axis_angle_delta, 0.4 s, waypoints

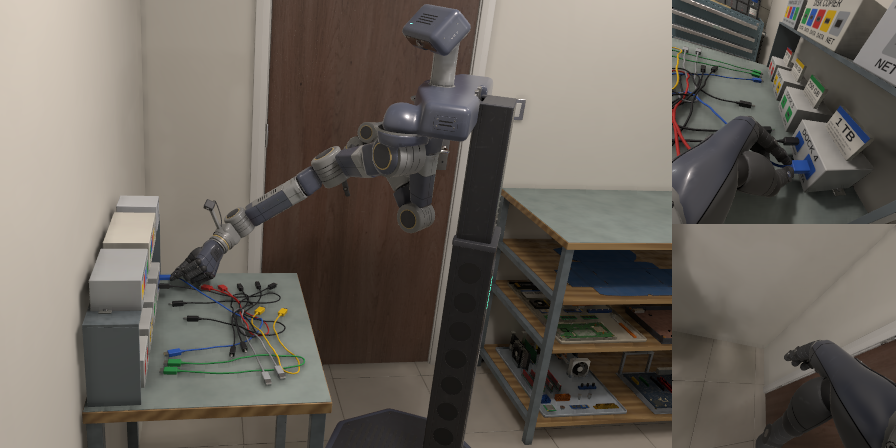R 389 -280 134, 0 0 -100, 100 0 0, 96, tips 15 -12 123, 21 106 124, 4 106 125, -13 107 122, -28 104 102. L 611 331 38, 71 46 -54, 54 -84 0, 0, tips 14 -41 123, 16 -55 126, 6 -44 64, -10 -43 56, -22 -42 51. Base. Camera -224 1760 834, 26 -90 -36, -95 -30 8

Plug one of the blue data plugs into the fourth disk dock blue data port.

right position: 0.1 0.0 0.0; rotation: -0.41 0.91 0.02 0.1
left position: -3.2 -1.2 2.3; rotation: -0.46 0.56 -0.69 2.2; gripper: 1.3; thumb: 0.1 1.3 0.1; index: -0.1 -1.1 -0.1; middle: 0.0 0.1 0.8; ring: 0.0 0.1 0.6; little: 0.1 0.3 0.8
base: 0.1 0.0 0.0
